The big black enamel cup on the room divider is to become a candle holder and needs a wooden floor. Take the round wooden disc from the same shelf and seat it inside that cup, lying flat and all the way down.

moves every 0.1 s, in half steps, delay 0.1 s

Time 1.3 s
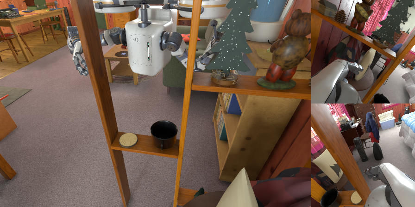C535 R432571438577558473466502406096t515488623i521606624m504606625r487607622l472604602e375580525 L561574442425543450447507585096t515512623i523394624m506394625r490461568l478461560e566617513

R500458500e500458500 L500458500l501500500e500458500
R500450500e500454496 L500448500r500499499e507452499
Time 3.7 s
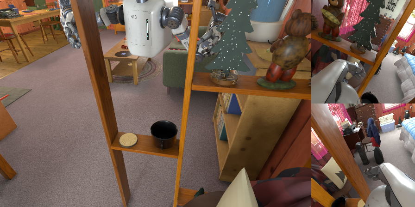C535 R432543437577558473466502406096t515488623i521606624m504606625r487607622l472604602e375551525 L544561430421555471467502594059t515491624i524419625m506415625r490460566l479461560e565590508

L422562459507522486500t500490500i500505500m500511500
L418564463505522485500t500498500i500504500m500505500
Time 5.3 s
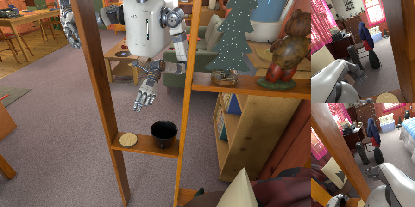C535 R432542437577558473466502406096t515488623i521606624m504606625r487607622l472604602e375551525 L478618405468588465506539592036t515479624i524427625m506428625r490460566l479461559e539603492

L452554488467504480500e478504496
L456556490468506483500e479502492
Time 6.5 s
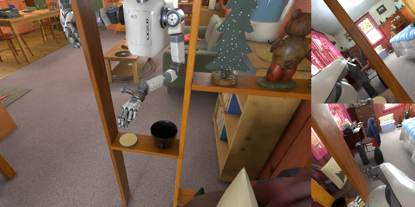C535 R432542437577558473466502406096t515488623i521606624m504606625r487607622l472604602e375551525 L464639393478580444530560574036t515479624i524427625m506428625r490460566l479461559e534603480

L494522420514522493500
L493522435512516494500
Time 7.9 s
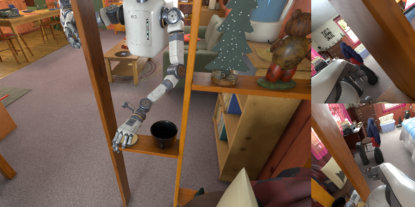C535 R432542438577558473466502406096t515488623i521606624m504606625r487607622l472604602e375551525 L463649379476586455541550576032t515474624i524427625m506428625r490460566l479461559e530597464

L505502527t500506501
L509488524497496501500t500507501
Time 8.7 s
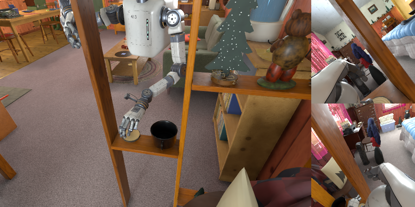C535 R432542437577558473466502406096t515488623i521606624m504606625r487607622l472604602e375551525 L469645399479579443528561574037t515480624i524427625m506428625r490460566l479461559e537603488

L517504577483478508500
L510524553484482506500
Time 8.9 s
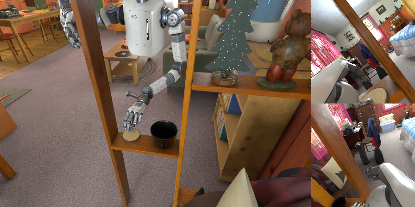C535 R432543437577558473466502406096t515488623i521606624m504606625r487607622l472604602e375551525 L471644408482574435521567571036t515479624i524427625m506428625r490460566l479461559e538604494

L507544532485488504500
L501546512487492505500
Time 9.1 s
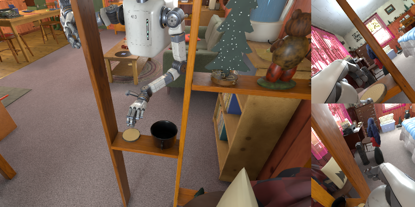C535 R432542438577558473466502406096t515488623i521606624m504606625r487607622l472604602e375551525 L472647413485570430515572568036t515478624i524427625m506428625r490460566l479461559e536604495

L498538499488494503500
L497522496
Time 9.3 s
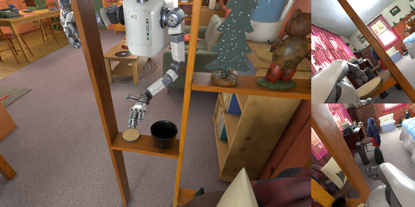C535 R432542437577558473466502406096t515488623i521606624m504606625r487607622l472604602e375551525 L472652413486566426512575565036t515478624i524427625m506428625r490460566l479461559e532604493

hold
hold
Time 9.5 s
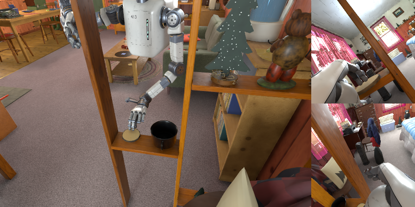C535 R432542437577558473466502406096t515488623i521606624m504606625r487607622l472604602e375551525 L472653413486564424512577563036t515478624i524427625m506428625r490460566l479461559e531604492

hold
L502502496490500502500t500495500i500504500m500504500
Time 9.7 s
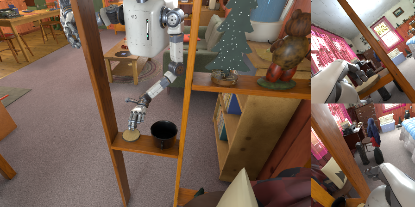C535 R432542437577558473466502406096t515488623i521606624m504606625r487607622l472604602e375551525 L472653413486564424512577563035t515478624i524428625m506428625r490460566l479461559e531604492

L502504492482500505500
L500504491480500504500t500495500i500504500m500504500
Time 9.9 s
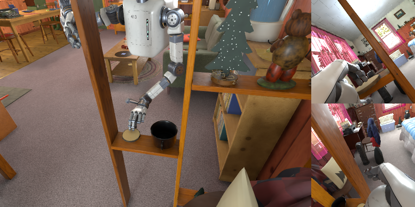C535 R432542437577558473466502406096t515488623i521606624m504606625r487607622l472604602e375551525 L473654412485559420511581558029t515475624i524430625m506431625r490460566l479461559e529604490

L499502493483500503500t500496500i500504500m500504500
L500500496488500503500t500496500i500504500m500504500
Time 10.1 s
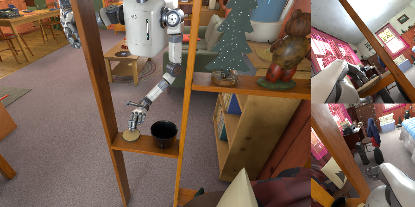C535 R432542437577558473466502406096t515488623i521606624m504606625r487607622l472604602e375551525 L473654411485553417510585552025t515472624i524433625m506433625r490460566l479461559e526604487

L501500498492500503500t500496500i500505500m500504500
L501500498t500496500i500505500m501504500
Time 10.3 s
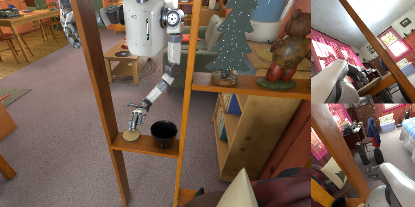C535 R432542437577558473466502406096t515488623i521606624m504606625r487607622l472604602e375551525 L473653411484550415509587549019t515470624i524435625m506436625r490460566l479461559e525604486

Lt500496500i500505500m501504500
Lt500496500i500505500m500504500
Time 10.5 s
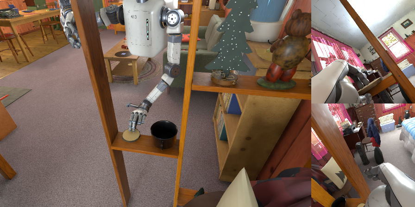C535 R432542437577558473466502406096t515488623i521606624m504606625r487607622l472604602e375551525 L473653411484550415509587549014t515468624i524439625m507438625r490460566l479461559e525604486

Lt500496500i500505500m500505500
L500496500501500498500t500496500i500501500m500505500
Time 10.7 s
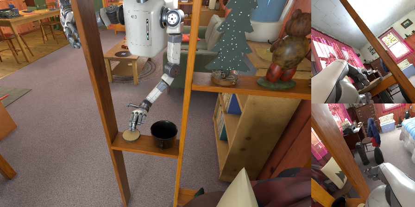C535 R432542437577558473466502406096t515488623i521606624m504606625r487607622l472604602e375551525 L473653411484550415509587549010t515466625i524441626m506440625r490460566l479461559e525604486

L503488499505500498500t500499500i500501500m500501500
L506466496510500498500t500492497i499504498m499502498r500500499l500500499
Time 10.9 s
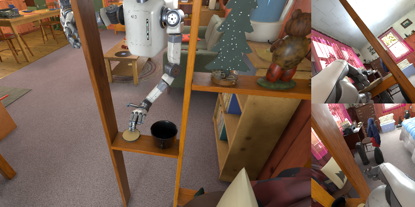C535 R432543437577558473466502406096t515488623i521606624m504606625r487607622l472604602e375551525 L473651411484552416509585552009t515465625i524441626m507441626r490460566l479461559e527604487

L509444495515500496500t501486495i499507498m499505497r500500497l500500497
L512426494520500494500t502484494i498508497m499507496l501500497
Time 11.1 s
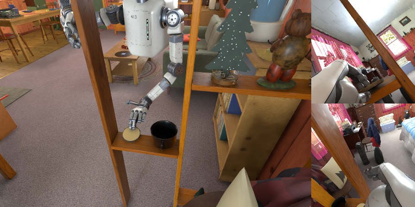C535 R432542437577558473466502406096t515488623i521606624m504606625r487607622l472604602e375551525 L473647410485556419510583555005t515462624i524443625m506442625r490460565l478461558e533604490

L514416493524498496500t502487495i499508497m500507497r500500497
L520406490524498496500i498509497m500508497r500500497l501499498e534494540
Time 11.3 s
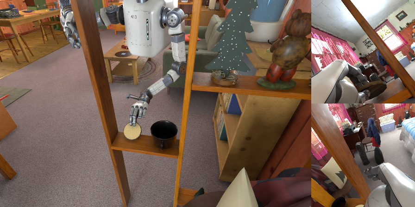C535 R432542437577558473466502406096t515488623i521606624m504606625r487607622l472604602e375551525 L475639410487564425511576563003t515460623i523443625m506442624r490460563l479461557e538604495

L530402483524498496500l501499498e528492524
L546410478522500495500r500500497l500500498e535490501
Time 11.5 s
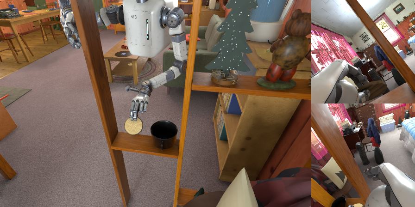C535 R432542437577558473466502406096t515488623i521606624m504606625r487607622l472604602e375551525 L478629408488571431512570570003t515461623i523443625m506443625r490460561l479460555e541603498

L559426475522498495500t501488496l500500498e546488478
L566452472520498496500r500499497l500500498
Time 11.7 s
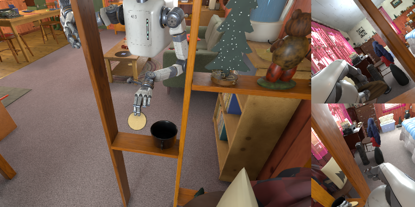C535 R432543437577558473466502406096t515488623i521606624m504606625r487607622l472604602e375551525 L484621406490577437512564576003t515461623i523443625m506443625r490460560l479460554e546601496

L569476471517498497500
L572494470514498498500i499508497r500499498l500499498
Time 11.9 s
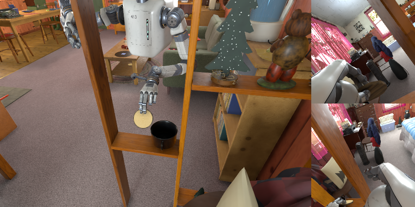C535 R432543437577558473466502406096t515488623i521606624m504606625r487607622l472604602e375551525 L491617403491581442512559580003t515461623i523443625m506443625r490459558l479460553e552599493

L574498469512496497500
L577498468510496498500
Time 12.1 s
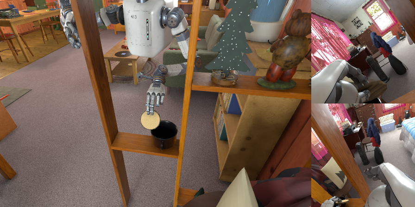C535 R432542437577558473466502406096t515488623i521606624m504606625r487607622l472604602e375551525 L500617400492584446512555583003t515461623i523443625m506443625r490459557l478459552e558596490

L578498466507496499500r499499499l500499499
L553500477504496500500e538472485
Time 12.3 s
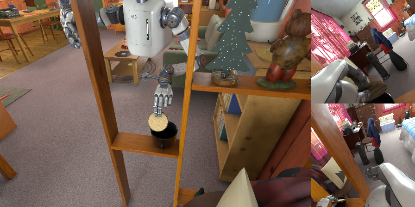C535 R432542437577558473466502406096t515488623i521606624m504606625r487607622l472604602e375551525 L508617396493585448511552585003t515461623i523443625m506443625r490459557l478459551e564592488

Le517486492
Lr500498499
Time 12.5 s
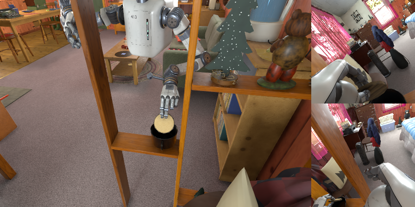C535 R432542437577558473466502406096t515488623i521606624m504606625r487607622l472604602e375551525 L511617395494586449510552585003t515461623i523443625m506443625r490458556l478458551e566590487

hold
L500502500
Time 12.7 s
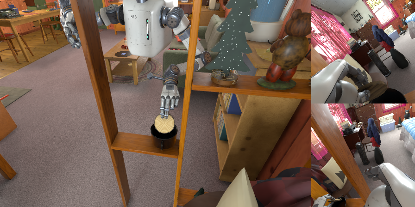C535 R432542437577558473466502406096t515488623i521606624m504606625r487607622l472604602e375551525 L511617395494586449509552585003t515461623i523443625m506443625r490457556l478458551e566590487

L500512500
L500528500
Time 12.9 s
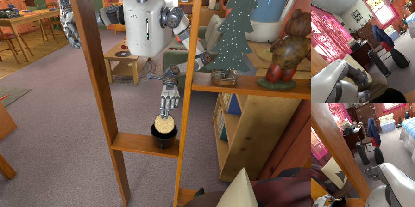C535 R432542437577558473466502406096t515488623i521606624m504606625r487607622l472604602e375551525 L511618395494586449509552585003t515461623i523443625m506443625r490457556l478458551e566591488

L500550500
L500566500
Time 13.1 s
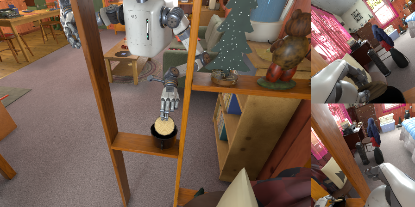C535 R432542437577558473466502406096t515488623i521606624m504606625r487607622l472604602e375551525 L511625395494586449510552585003t515461623i523443625m506443625r490457556l478458551e564592489

L500568500
L500556500
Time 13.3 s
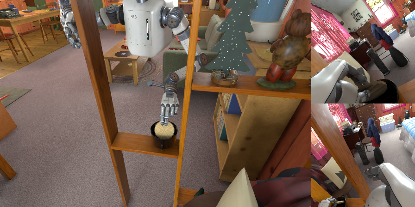C535 R432542437577558473466502406096t515488623i521606624m504606625r487607622l472604602e375551525 L511632395494586449510552585003t515461623i523443625m506443625r490457556l478458551e561595492

L500538500
L500524500
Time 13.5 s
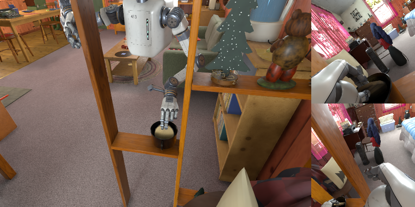C535 R432542437577558473466502406096t515488623i521606624m504606625r487607622l472604602e375551525 L511635395494586449510552585003t515461623i523443625m506443625r490457556l478458551e558596493

L500510500
hold
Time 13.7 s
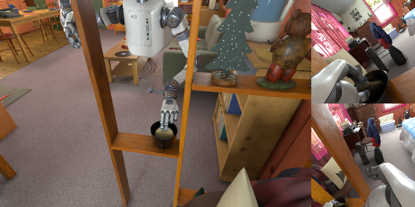C535 R432542437577558473466502406096t515488623i521606624m504606625r487607622l472604602e375551525 L511636395494586449510552585003t515461623i523443625m506443625r490457556l478458551e558596494

hold
L498500499503500499500t500493498i499505498m500504498
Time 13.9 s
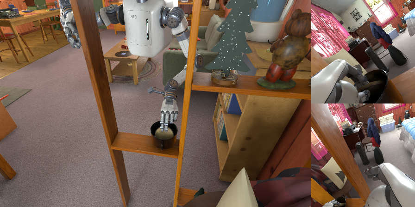C535 R432542437577558473466502406096t515488623i521606624m504606625r487607622l472604602e375551525 L511636395494586449510552585003t515461623i523443625m506443625r490457556l478458551e558596494

L499502497507500499500t500499500i500501500m500501500
L497500496512500499500t500502500i500498500m500498500
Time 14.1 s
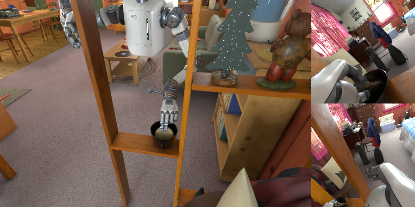C535 R432542437577558473466502406096t515488623i521606624m504606625r487607622l472604602e375551525 L511636395494587451510550586004t515462624i523443625m507443625r490457556l478458551e558596492

L498500495514502498500t500503500i500496500m500496500
L498502495521502497500t500507500i500491500m500492500r500501501l500501501
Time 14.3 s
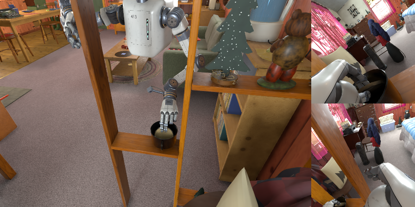C535 R432542437577558473466502406096t515488623i521606624m504606625r487607622l472604602e375551525 L511637395495590457511543590010t515464624i523440625m506440625r490457556l478458551e560595489

L498504495529500496500t500518500i500483500m500484500r500501502
L498508495532500493500i500486500r500502506l501502505
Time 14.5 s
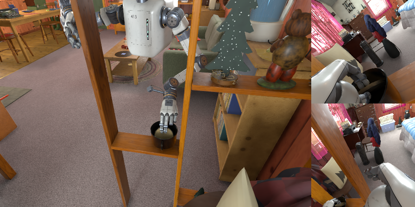C535 R432542437577558473466502406096t515488623i521606624m504606625r487607622l472604602e375551525 L511637394497594467511533594031t515475624i523429625m506430625r490458557l478459552e562593483

L498512495533502491500t500510500r500501504l501501504
L499514497533502491500r500501507l501501506
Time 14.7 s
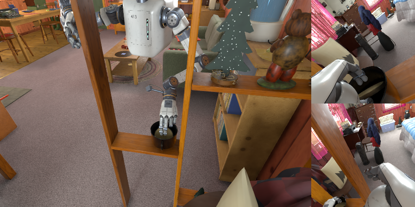C535 R432542437577558473466502406096t515488623i521606624m504606625r487607622l472604602e375551525 L511639394500598479512521597041t515481624i523425625m506425625r490459561l478460555e562591477

L498514499533500491500r500501505
L498514499533500491500t500501500r500501503l501501503
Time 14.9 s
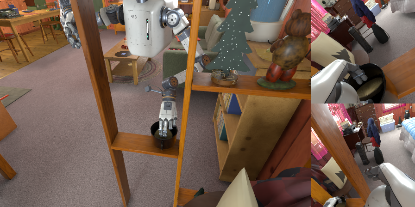C535 R432542437577558473466502406096t515488623i521606624m504606625r487607622l472604602e375551525 L511640394502599488512511599042t515481624i523424625m506425625r490460564l479461558e561590472

L498512499531500490500r500500502l500500502
L499510502524498491500r500500501l500500501
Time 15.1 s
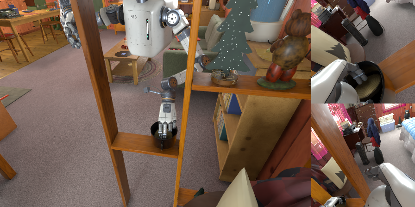C535 R432542437577558473466502406096t515488623i521606624m504606625r487607622l472604602e375551525 L511641395505600500512499599042t515482624i523424625m506425625r490460565l479461559e559589468

L499508502516498494500
L499502502508500497500
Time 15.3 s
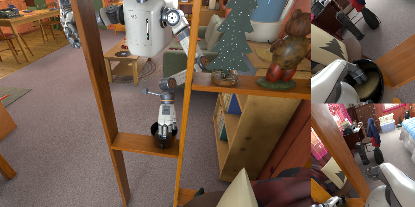C535 R432542437577558473466502406096t515488623i521606624m504606625r487607622l472604602e375551525 L511642396508599507511492599042t515482624i523424625m506425625r490460566l479461560e558589466

L500494500
L498486499498500499500
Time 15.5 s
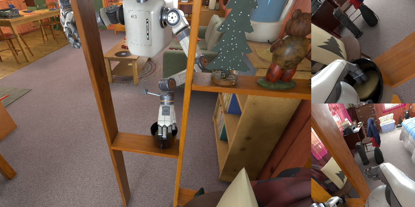C535 R432542437577558473466502406096t515488623i521606624m504606625r487607622l472604602e375551525 L511642396508599508511491599043t515482624i523424625m506425625r490460566l479461560e557589465

L501478498496500500500
L502462501489500504500e523488502
